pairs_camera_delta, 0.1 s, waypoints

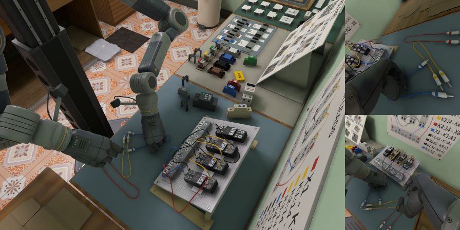R -175 93 655, 17 28 94, 94 25 -25, 10, tips 17 30 106, 17 64 108, 7 44 74, -10 40 66, -21 39 60. L -73 112 839, 5 60 80, -21 -78 59, 0, tips 18 -40 107, 19 -52 108, 6 -44 67, -9 -40 60, -21 -40 54. Base. Camera 734, -5 -59 -80

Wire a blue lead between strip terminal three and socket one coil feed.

R: position x=+1 y=+1 z=+0 rotation rx=-0.1 ry=+0.1 rz=+0.1 grip=+1 thumb thumb_x=+0 thumb_y=+0 thumb_z=+0 index index_x=+0 index_y=+1 index_z=+0 middle middle_x=+0 middle_y=+0 middle_z=+0 ring ring_x=+0 ring_y=+0 ring_z=+0 little little_x=+0 little_y=+0 little_z=-1 | L: position x=-1 y=-12 z=-16 rotation rx=-0.1 ry=+0.1 rz=-0.4 thumb thumb_x=+0 thumb_y=-4 thumb_z=-2 index index_x=+1 index_y=+4 index_z=-2 middle middle_x=+0 middle_y=-1 middle_z=-2 ring ring_x=+0 ring_y=+0 ring_z=+0 little little_x=+0 little_y=+0 little_z=-1 | base forward=+0 left=+0 turn_left=+0.0
